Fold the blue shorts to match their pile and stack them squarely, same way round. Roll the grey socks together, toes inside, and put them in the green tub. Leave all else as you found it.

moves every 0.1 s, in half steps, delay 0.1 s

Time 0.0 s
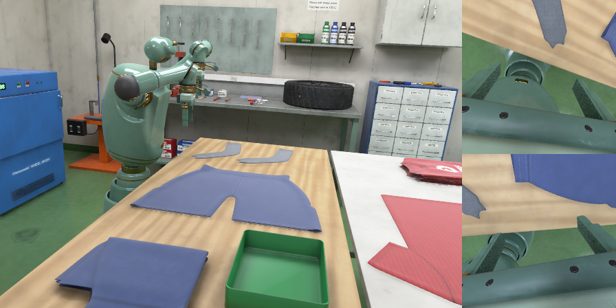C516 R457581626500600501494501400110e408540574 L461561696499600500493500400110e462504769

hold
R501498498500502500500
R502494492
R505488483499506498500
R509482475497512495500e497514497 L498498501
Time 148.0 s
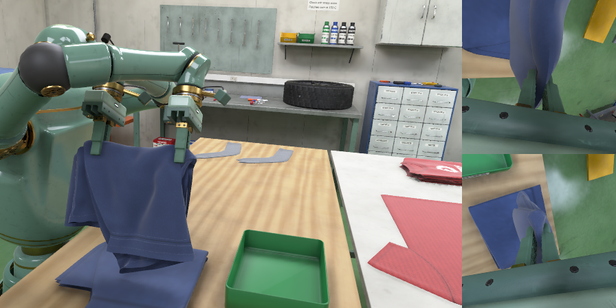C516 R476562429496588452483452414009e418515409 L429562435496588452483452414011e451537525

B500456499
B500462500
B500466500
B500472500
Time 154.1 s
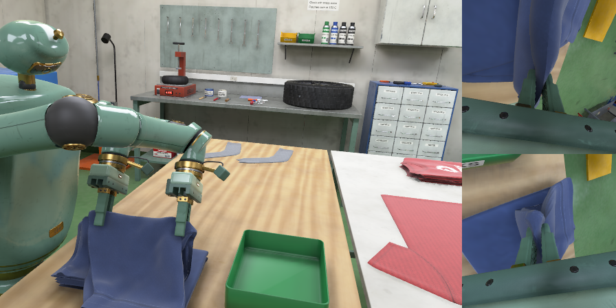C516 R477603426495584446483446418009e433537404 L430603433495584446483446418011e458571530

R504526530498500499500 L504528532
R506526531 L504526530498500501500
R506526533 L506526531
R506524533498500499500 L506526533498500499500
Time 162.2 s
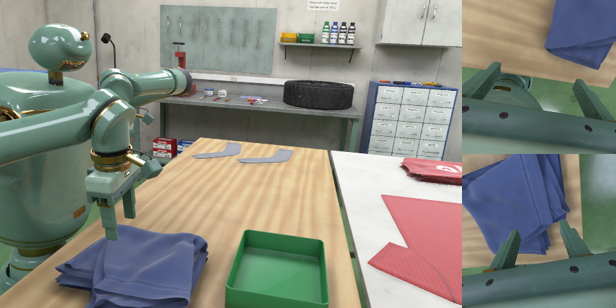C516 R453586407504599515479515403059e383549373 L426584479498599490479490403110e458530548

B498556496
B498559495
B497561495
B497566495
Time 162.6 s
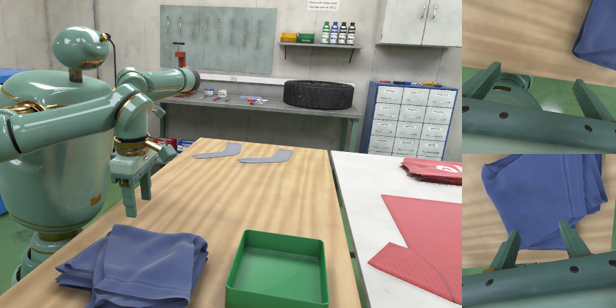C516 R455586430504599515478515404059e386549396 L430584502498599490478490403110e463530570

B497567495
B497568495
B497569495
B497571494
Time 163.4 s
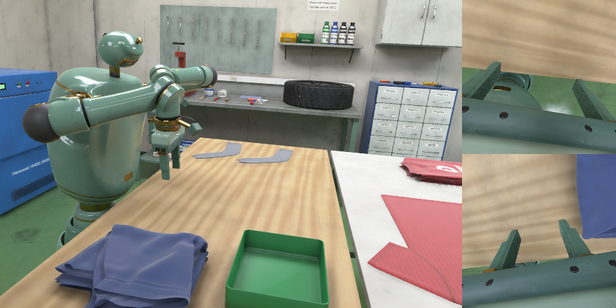C516 R463586483504599515475515404059e393549455 L440584556498599490475489404110e475530626

B497572494
B497571495
B497569495
B497568494
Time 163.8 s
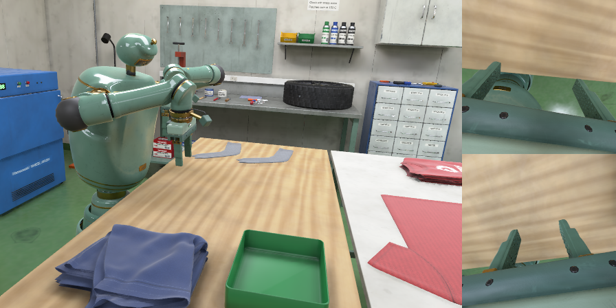C516 R468586513504599515473515405059e397549486 L446584586498599490473489404110e483530656

B497567494
B497564495
B497562496
B498559496
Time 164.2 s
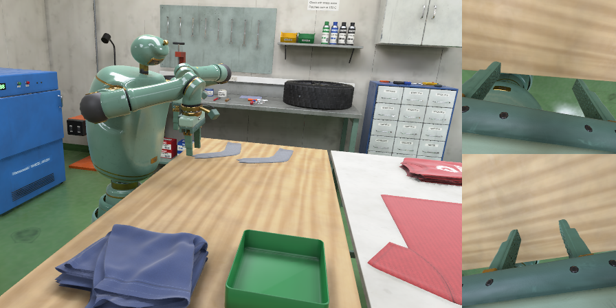C516 R473586543505599515472515405059e402549514 L453584617497599490472489405110e490530682

B498557495
B498553496
R498500499 B498550496
B498545497
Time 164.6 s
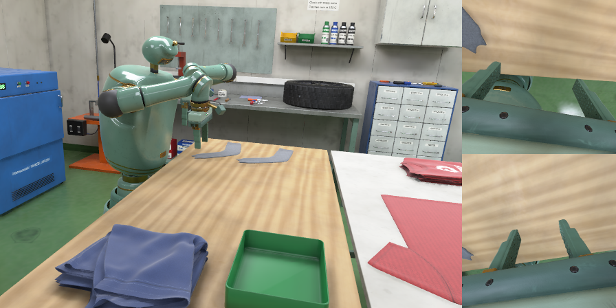C516 R478586566505599514471515406059e406549538 L458584640497599490470489405110e497530705

B498542497
B498538497
B499533497
B499528498
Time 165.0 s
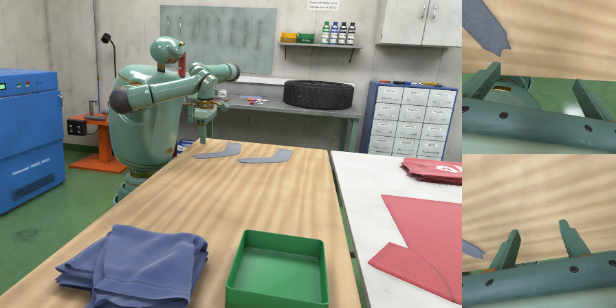C516 R482586582505599514470515406059e409549556 L462584656497599490470489405110e502530722

L501500498502500501500 B499524498
B499519498
B499514499
B499510500
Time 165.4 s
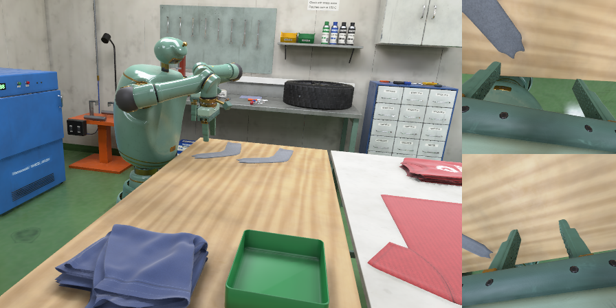C516 R483586591505599514469515406059e411549566 L465584665497599490469490405110e505530732

hold
hold
hold
R501500504500498500500 L503500503
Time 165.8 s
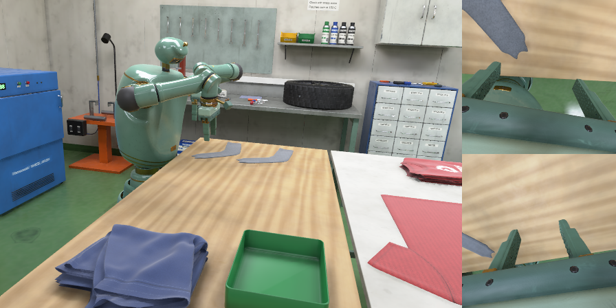C516 R484586592505599514469515406059e412549568 L465584667497600491469490405110e505530734

R505498512500496500500 L510498509
R509500519498490499500 L520498511
R512502526498486499500 L529500516501500498495
R516502533498484499500 L538502521
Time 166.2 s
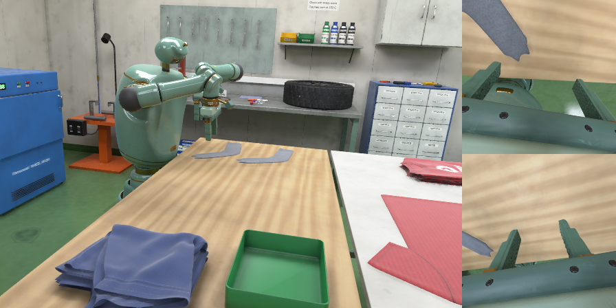C516 R485587595504599514474515404059e414549569 L469584668497600491469490405110e506530736

R520502541499480498497 L545502526501500498493
R525504546499474498500 L554502531
R528506551498472499500 L560502533501500498495
R529506555498470499500 L563504534503498497500e513516545
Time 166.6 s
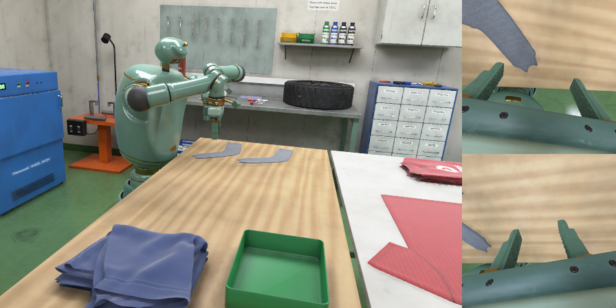C516 R490588604503599514491514401056e421549570 L480584674498600491469491405097e509532745

R529508555497470497500 L565506536503498497496e512520547
R527510553497468497500 L567508537501500496500e510520548
R527510553498468499496 L567508535501500496496e508522546
R527512555498468499500 L567510535
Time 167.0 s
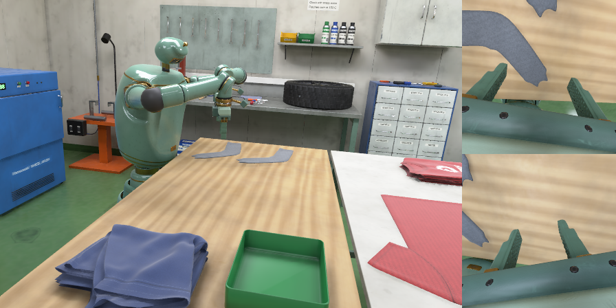C516 R496590616501599512515511402052e432549575 L494586682500600492469492405089e512537755

R527514553497468497500 L565512534501498496496
R528514551497468497500 L565512534
R524514548499468498500 L563512534503500497496
R524514548499468498500 L563512534503500497500
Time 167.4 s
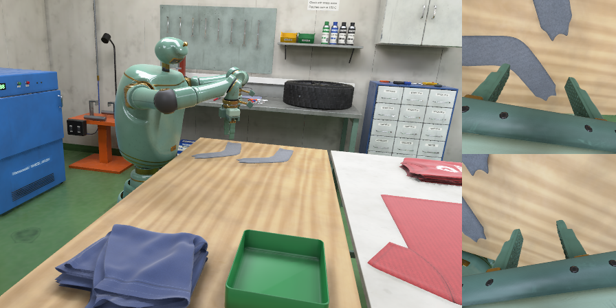C516 R502593627499600510538509408052e442551581 L509589689502600492470493405081e513542765

R522516547497466497496 L563514534501498496495
R523518546496466499500 L563516534501498496500
R523518546496468499500 L562516533501500496496
R522518543499468498500 L560518531501500496500
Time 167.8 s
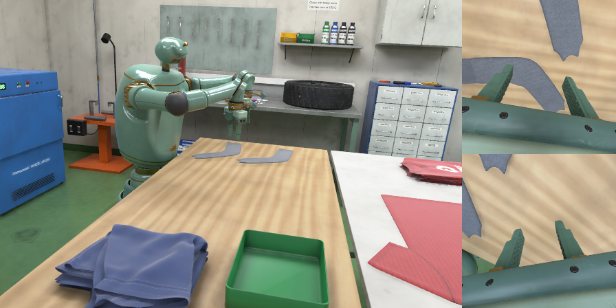C516 R508597638498600507561507421048e451554588 L523592696504600494470495405072e513546771

R520518541499468498497 L560518531501498496496
R520520541497468497500 L558518530501498496500
R521520539497468497500 L559518528501500496496e500526508
R519520538497468497500 L559520528501500496500e500528506
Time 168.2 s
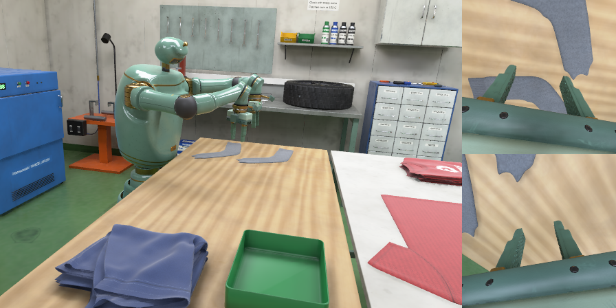C516 R512601647498600505579504438045e459558595 L537597703506600494470496405064e513550775

R517520536497468497497 L558522530503500495495
R517522536498468499500 L558522530
R517520536498468499500e521528537 L559522528501498496496
R515522535497468497500 L557522528501498496500
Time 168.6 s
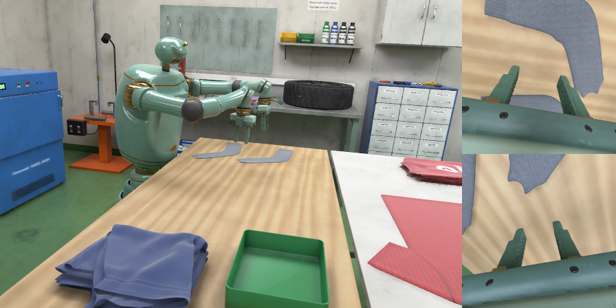C516 R517606655498600503591503460042e464562603 L550602709508600496470498405055e513556776

R516522533497468497497 L555522527501500496496
R515522531497468497500 L555522525501500496500
R513524530498468499500 L555524525502500494497
R513526528500468500500 L553526525
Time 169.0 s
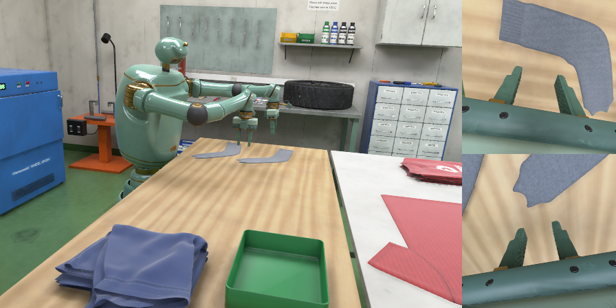C516 R520611662499600500599501483039e468568611 L563607715510599497471500404048e513560775

R511526528501468498500 L552530524499500498497
R510528525499470498500 L548534521
R509528521500472500497 L543536518
R507526519500474500500 L539536517
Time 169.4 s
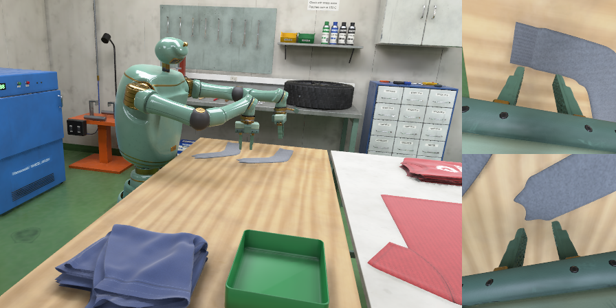C516 R523618668500600500600500507039e470574618 L574615720511599496471500404045e513564771

R506524516500478500496 L536534514501500498496
R505518514500482500500 L528528510
R504514509500484500500 L521522506
R502510507501490498500 L515514504
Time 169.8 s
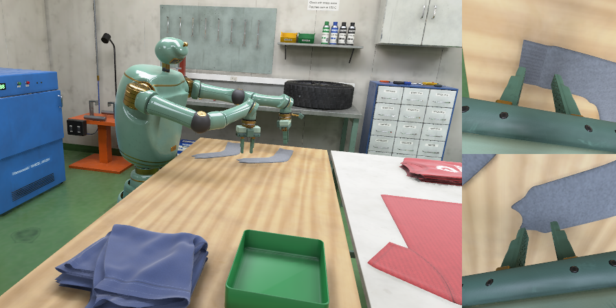C516 R524623671499600500597501523035e471578623 L581622724511599497471500404041e514567765

R501506504501494498500 L510508503
hold
hold
hold
R496502501 L498502499
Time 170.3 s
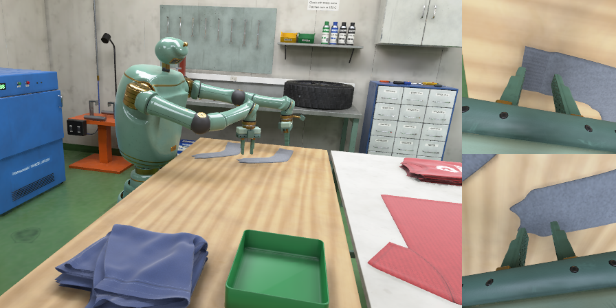C516 R525624672500600500596500527035e471579624 L583624724511599496471500404041e514568762

R495508503 L497506497
R495512503 L496510493
R493514502 L494514492
R493516502 L495518495
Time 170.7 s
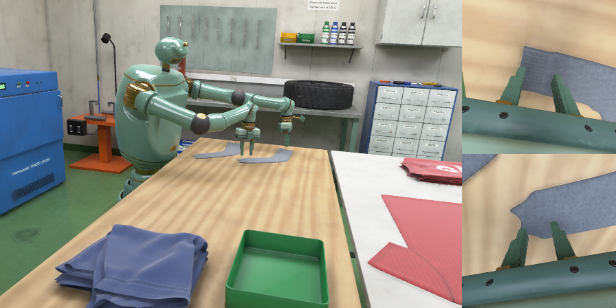C516 R524626672500600500596500527035e470580624 L583625723511599496471500404041e514568762

R495516503 L497518495
R495516503 L497516495
R498516501e494518507 L496514499
R498518499 L498516499
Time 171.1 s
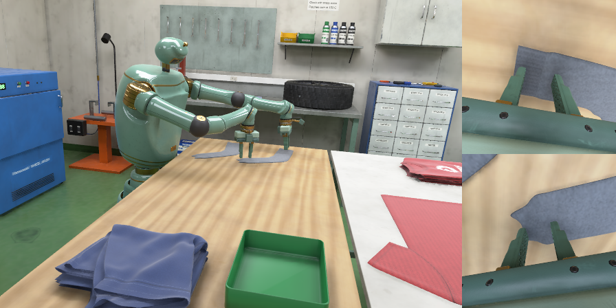C516 R523629673500600500596500527035e469583624 L582629722511599496471500404041e513570761

R498518501 L500516500
R498514499 L500514500
R498508499 L498508499
R498504499 L498504499
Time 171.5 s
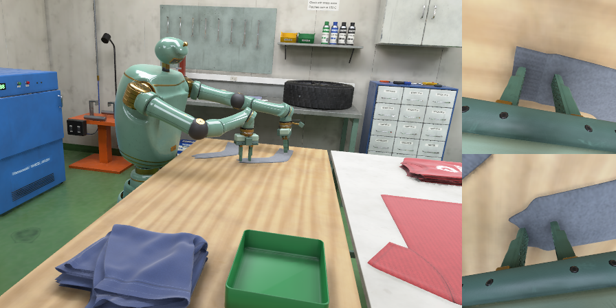C516 R523633673500600501596500527035e468586625 L582633722511599496471500404041e513572760

hold
hold
R502504501499500502495 L498502499500500500494
R502504501499500502490 L499502498500500500490
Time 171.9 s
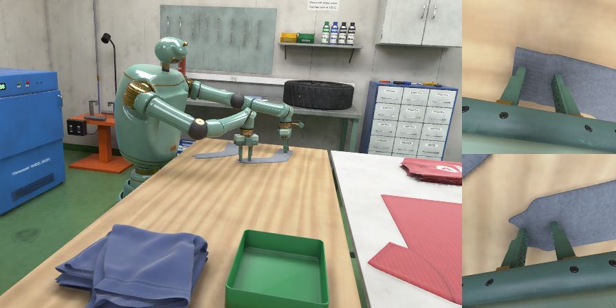C516 R523633673500600501596499527035e468586625 L582633722511599496471500404041e513572760

R502504501498500499490 L499502496
R502504501498500499497 L498502493500500500495
R504504501499500502490 L498502493
R504504501499500502497 L497502495500500500496
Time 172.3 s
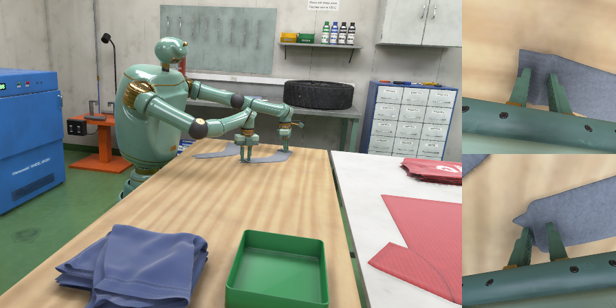C516 R524633673501600500596500527023e468586626 L581633721511599496471500404026e513572760

R504504501500500500506 L497502495
R504504501 L499502496500500500496
R504504501500500500496 L500502494
R504504501500500500491 L500502494500500500495
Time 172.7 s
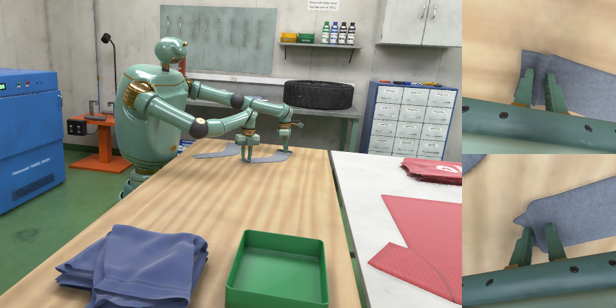C516 R525633673500600500596500527021e469586627 L581633720512599497471500404018e513572759

R504504501 L497502495
R504504501499500502490 L497502495500500500494
R504504501 L497502495500500500494
L499504496
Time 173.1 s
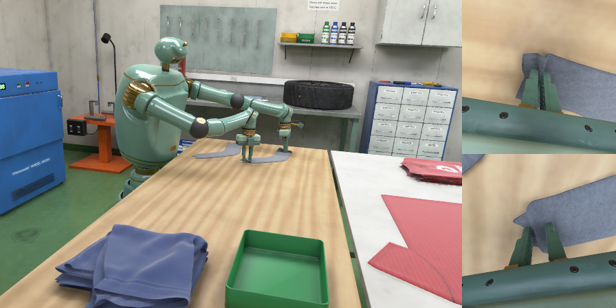C516 R525633674500600500596500527021e469585628 L581633719512599497471500404005e513572759

R500504500500500500495 L499504496
R500504500500500500495
hold
hold
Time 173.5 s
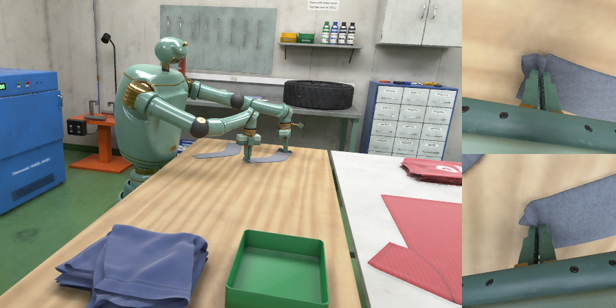C516 R526633674500600500596500527004e469585629 L581633718512599497471500404005e513572758

R498500499 L496498499
R496496501 L493494502500498500500
R493488502500498500500 L490484506
R487480503 L483474508499498502500
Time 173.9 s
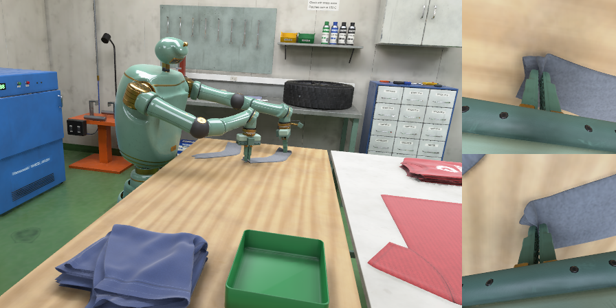C516 R525633674500600500596500527004e469585628 L580633719512599497472501404005e513572760

R482474504500496500500 L477468510499496502500
R480470505500496500500 L474466514499494502500
R478470506500496500500 L469468516501494502495
R473472507500496500500 L462470519501494504500
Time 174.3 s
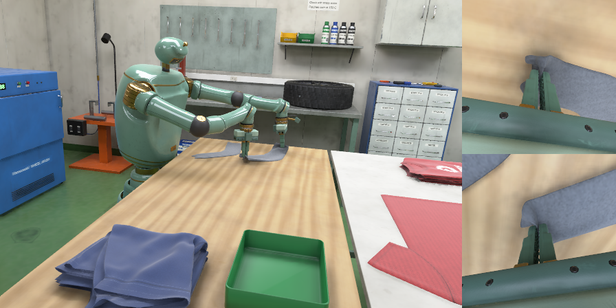C516 R522627675500600500595500530004e469583625 L575626721511599497475500403004e513570768

R469472508500494500500 L457472520501494504500
R466472510500494500500 L453474521499494504500
R466474512499494502500 L450476524499494504500
R463474513499492502500 L450478526501494504500
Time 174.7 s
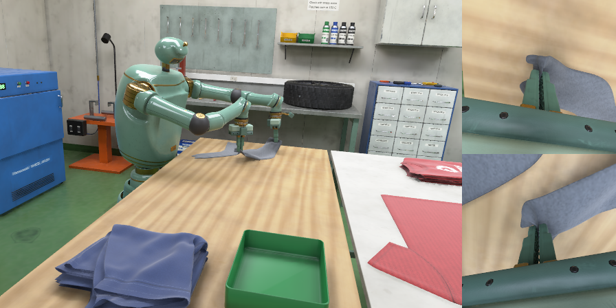C516 R515621676501600500594499534004e469580621 L566620725509600498479500402003e511568779

R461478512500492500500 L450482526501492504500
R461482512500494500500 L448488523501492504500
R461488514499494502500 L448494523501494504500
R461494512499492502500 L450498524501494504500
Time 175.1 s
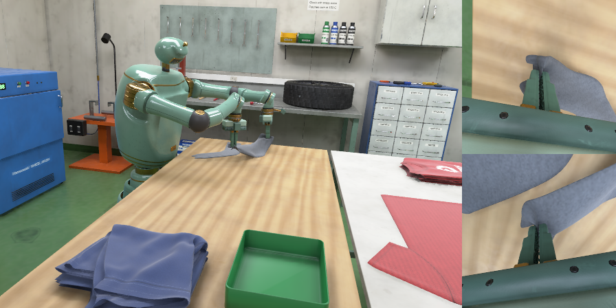C516 R507617679501600500592500539004e469576618 L555617731507600499484500401003e508566789

R461502512502492501500e497508495 L448502523501492504500
R459506514502492501500e495512497 L448506523501492504500
R459510514499492502500e496510499 L448510523499494504500
R460512516499494502500 L448512523499494504500
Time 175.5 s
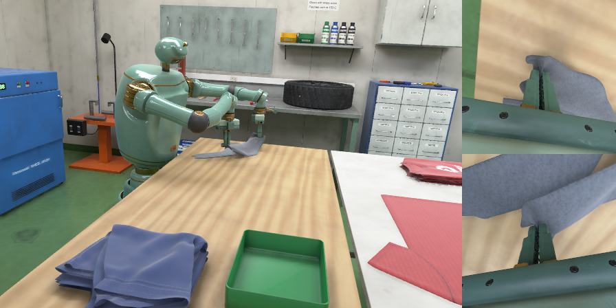C516 R498617682500600500590500544004e469576617 L544618736505600500489500401003e504565798

R460516516500492500500 L448514523501492504500
R461518512500492500500 L451516522501492504500
R466520512500494500500 L453518522501494502500
R468522512500494500500 L455520521499494502500
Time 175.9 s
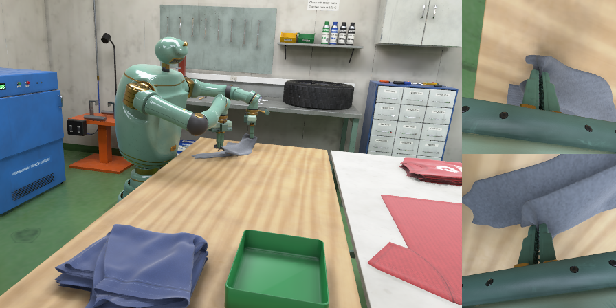C516 R490621685500600500587500549004e468579617 L533621741503600500494500400003e499565805

R470526511499494502500 L456526519499494504500
R473530509499494502500 L458530518501494504500
R475530510500494500500 L463532515501494502500
R477526508500496500500e490530506 L467528514499496502500
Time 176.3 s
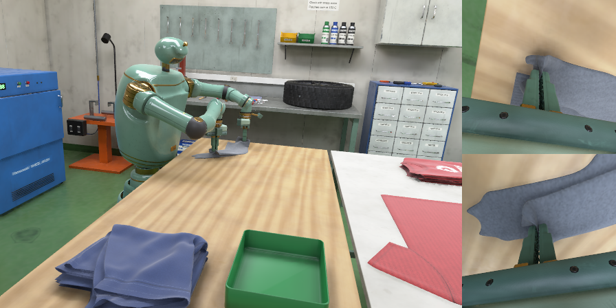C516 R483627687500600500585500553004e467583617 L524627745501600500499500400003e494566811

R480522507500496500500 L470524513499496502500
R482518506 L476518512499496502500
R489512503500498500500 L481512507
R493508502 L489506503
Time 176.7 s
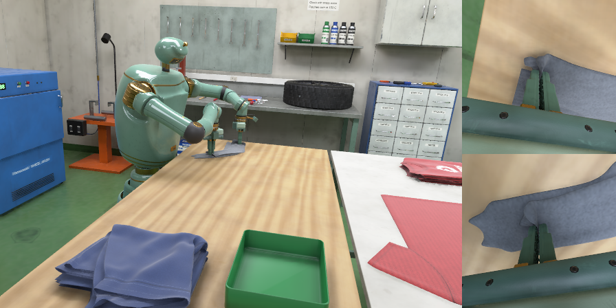C516 R480632689500600500584500555004e465589618 L518632748500600500501500400003e491568815

L493504502
hold
hold
L500502500
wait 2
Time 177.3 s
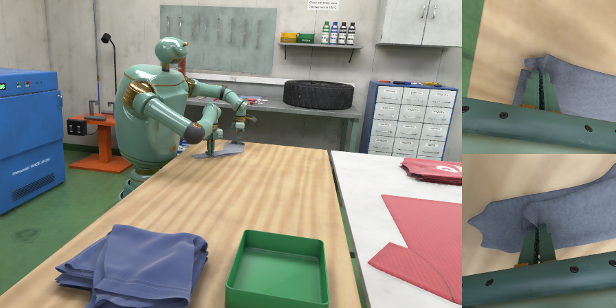C516 R479633689500600500583500555004e464589619 L517632748500600500502500400003e490568815

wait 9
R494502498500500500511 L499502504500498500513
R493500496500500500517 L500502508500498500522
R493500496 L499500510
R493502496500500500507 L499498510500500500508
R493500496 L499498510
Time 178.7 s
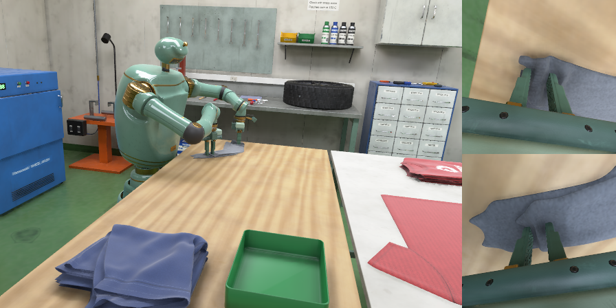C516 R478632688500600500583500555021e464589618 L517633750500600500502500400025e489568816

R493500496500500500507 L499498510500500500509
R491500494 L499498510
R493498494 L500496508
R495488497 L499482504
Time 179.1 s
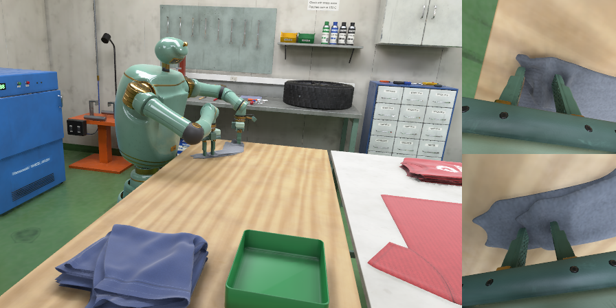C516 R476632687500600500583500555035e464589616 L517632752500600500502500400042e488567818

R498476499 L499466502500500500504
R499466502 L499452502
R499462502 L500446500
R500460500 L498444499
